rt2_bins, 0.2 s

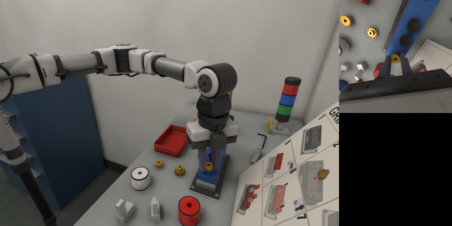R 749 -115 81, 0 -1 -100, 100 7 0, 25. Base. Camera 594 -459 409, 14 89 -44, 99 -17 -2

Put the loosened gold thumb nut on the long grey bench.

0 128 128 132 128 128 129 254 128 128 128
